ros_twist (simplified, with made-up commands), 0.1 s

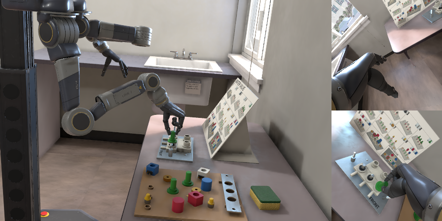R 504 -108 93, 2 1 -100, 99 16 2, 6, tips 15 33 124, 15 61 126, 6 45 63, -10 42 56, -22 41 51. L 244 438 205, 0 0 -100, -100 0 0, 96, tips 15 12 123, 21 -106 124, 4 -106 125, -13 -107 122, -28 -104 102. Base. Camera 305 -1387 556, 12 95 -28, 99 -10 8

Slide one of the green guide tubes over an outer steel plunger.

right_twist: {linear: {x: 0.000, y: 0.001, z: -0.020}, angular: {x: 0.00, y: 0.00, z: 0.00}}
right_gripper: {position: 0.000}
right_thumb: {thumb_x: 0.000, thumb_y: 0.000, thumb_z: 0.000}
right_index: {index_x: 0.000, index_y: 0.000, index_z: 0.000}
right_middle: {middle_x: 0.000, middle_y: 0.000, middle_z: 0.000}
right_ring: {ring_x: 0.000, ring_y: 0.000, ring_z: 0.000}
right_little: {little_x: 0.000, little_y: 0.000, little_z: 0.000}
left_twist: {linear: {x: 0.000, y: 0.000, z: 0.000}, angular: {x: 0.00, y: 0.00, z: 0.00}}
left_gripper: {position: 0.096}
left_thumb: {thumb_x: 0.000, thumb_y: 0.000, thumb_z: 0.000}
left_index: {index_x: 0.000, index_y: 0.000, index_z: 0.000}
left_middle: {middle_x: 0.000, middle_y: 0.000, middle_z: 0.000}
left_ring: {ring_x: 0.000, ring_y: 0.000, ring_z: 0.000}
left_little: {little_x: 0.000, little_y: 0.000, little_z: 0.000}
cmd_vel: {linear: {x: 0.000, y: 0.000}, angular: {z: 0.00}}
